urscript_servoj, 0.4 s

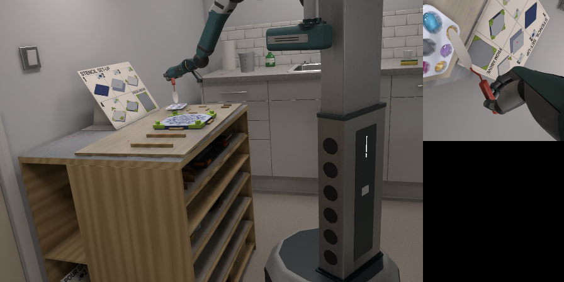R joints -17 74 73 -42 -78, 814 194 1018, 87 -35 -34, 38 93 0, 13, tips 16 33 124, 23 61 125, 6 60 125. Torso joints 842. Base. Camera -869 1216 1227, 77 -57 -28, -61 -79 -9
servoj([-0.2894, 1.2922, 1.2810, -0.7287, -1.3592])
rq_move(222)
set_thumb([0.016, 0.033, 0.124])
set_index([0.023, 0.061, 0.125])
set_middle([0.006, 0.060, 0.125])
set_torso([0.842])
set_base([0.000, 0.000, 0.0000])

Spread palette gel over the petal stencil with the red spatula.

servoj([-0.2943, 1.3113, 1.2504, -0.7380, -1.3692])
rq_move(255)
set_thumb([0.016, 0.052, 0.118])
set_index([0.022, 0.053, 0.122])
set_middle([0.006, 0.049, 0.120])
set_base([0.000, 0.000, 0.0002])
